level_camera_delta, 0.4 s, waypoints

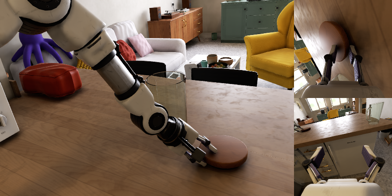R 208 362 -293, 59 7 80, 79 14 -59, 96. L 110 432 529, 62 75 24, -69 66 -28, 32. Camera 460, -5 43 90, 99 11 0

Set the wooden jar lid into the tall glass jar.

R500500500500500500500 L497503498506500486487
